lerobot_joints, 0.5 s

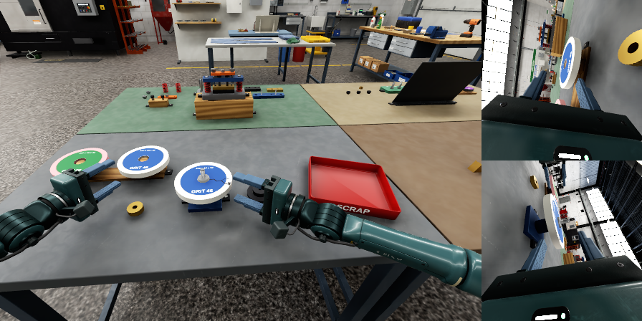R joints 42 47 -67 107 -141 -4 -74, 505 -31 947, 55 83 -1, 0 1 100, 62. L joints 23 64 -38 100 -137 -1 -69, 585 302 946, 90 -43 -12, -10 5 -99, 58. Torso joints 371. Base. Head -4 36. Camera 117 -6 1315, 81 -6 -59, -7 -100 0
{"right_j1.pos": 42.4, "right_j2.pos": 46.6, "right_j3.pos": -67.5, "right_j4.pos": 107.4, "right_j5.pos": -140.6, "right_j6.pos": -3.6, "right_j7.pos": -73.5, "right_grip.pos": 57, "left_j1.pos": 23.5, "left_j2.pos": 63.9, "left_j3.pos": -38.4, "left_j4.pos": 100.0, "left_j5.pos": -136.9, "left_j6.pos": -0.5, "left_j7.pos": -69.2, "left_grip.pos": 53, "t1.pos": 371.0, "forward.pos": 0.0, "left.pos": 0.0, "turn_left.pos": 0.0, "pan.pos": -4.2, "tilt.pos": 36.0}

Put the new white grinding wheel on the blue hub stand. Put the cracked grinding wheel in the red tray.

{"right_j1.pos": 41.4, "right_j2.pos": 38.4, "right_j3.pos": -67.1, "right_j4.pos": 100.7, "right_j5.pos": -141.8, "right_j6.pos": -3.6, "right_j7.pos": -76.1, "right_grip.pos": 48, "left_j1.pos": 30.9, "left_j2.pos": 57.9, "left_j3.pos": -46.2, "left_j4.pos": 91.9, "left_j5.pos": -138.2, "left_j6.pos": -2.7, "left_j7.pos": -70.2, "left_grip.pos": 47, "t1.pos": 371.1, "forward.pos": 0.0, "left.pos": 0.0, "turn_left.pos": 0.0, "pan.pos": -4.3, "tilt.pos": 35.9}
